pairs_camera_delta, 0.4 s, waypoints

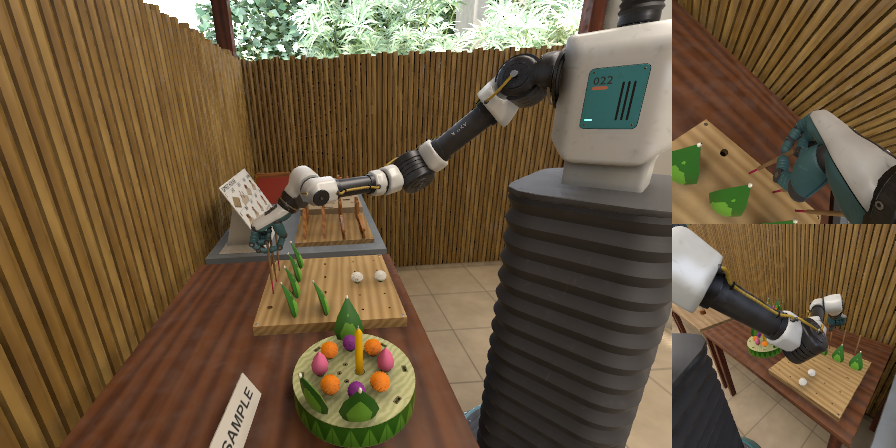R -188 81 898, -4 95 31, -98 3 -20, 0, tips 18 35 106, 19 53 108, 6 44 69, -10 40 62, -21 40 56. Base. Camera 493, -4 -94 -33

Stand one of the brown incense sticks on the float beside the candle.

position x=+0 y=-33 z=-26 rotation rx=+0.0 ry=-0.5 rz=-0.1 thumb thumb_x=+0 thumb_y=+3 thumb_z=-1 index index_x=+0 index_y=-2 index_z=-1 middle middle_x=+0 middle_y=+0 middle_z=+0 ring ring_x=+0 ring_y=+1 ring_z=-1 little little_x=+0 little_y=+0 little_z=+0 | base forward=+0 left=+0 turn_left=+0.0
